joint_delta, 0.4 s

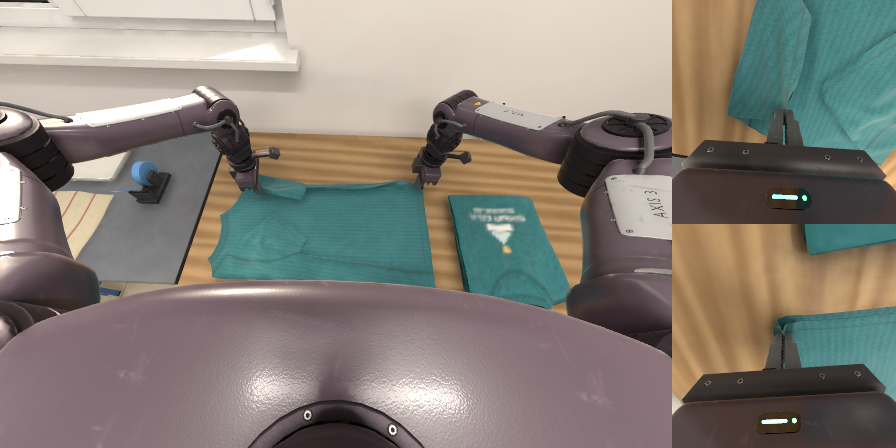R joints 83 30 -112 59 -65 7 33, 584 -259 36, 0 -1 -100, -100 2 0, 2. L joints 86 45 -107 84 -70 -1 48, 519 267 69, 0 0 -100, -99 -15 0, 3. Torso joints 756. Base. Camera 120 3 666, 43 2 -90, 4 -100 0

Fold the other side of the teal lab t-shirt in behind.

R520541514578469484527498 L498552515584486474580501 B500500500
